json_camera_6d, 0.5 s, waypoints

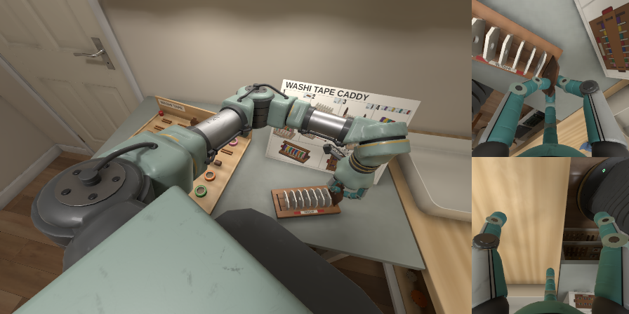R 536 413 236, 0 62 78, -75 -52 41, 142, tips 0 -82 147, 71 41 147, -71 41 147. L 321 98 554, 14 55 82, 44 -78 44, 10, tips 0 15 146, 6 -4 145, -14 -8 147. Base. Head 42 52. Camera 594, 0 -62 -78
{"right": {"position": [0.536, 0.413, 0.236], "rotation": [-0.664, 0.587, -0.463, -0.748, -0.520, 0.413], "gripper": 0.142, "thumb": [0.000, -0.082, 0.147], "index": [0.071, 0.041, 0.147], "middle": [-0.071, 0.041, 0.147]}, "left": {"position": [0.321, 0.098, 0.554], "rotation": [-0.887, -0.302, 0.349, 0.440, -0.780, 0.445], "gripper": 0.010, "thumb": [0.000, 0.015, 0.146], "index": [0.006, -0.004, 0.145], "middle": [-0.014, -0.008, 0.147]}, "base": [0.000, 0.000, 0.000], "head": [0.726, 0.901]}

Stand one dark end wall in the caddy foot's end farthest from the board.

{"right": {"position": [0.536, 0.413, 0.236], "rotation": [-0.664, 0.587, -0.464, -0.748, -0.519, 0.414], "gripper": 0.142, "thumb": [0.000, -0.082, 0.147], "index": [0.071, 0.041, 0.147], "middle": [-0.071, 0.041, 0.147]}, "left": {"position": [0.320, 0.102, 0.560], "rotation": [-0.888, -0.301, 0.348, 0.440, -0.780, 0.445], "gripper": 0.000, "thumb": [0.000, 0.011, 0.144], "index": [-0.003, 0.002, 0.139], "middle": [-0.008, -0.010, 0.145]}, "base": [0.000, 0.000, 0.000], "head": [0.724, 0.900]}
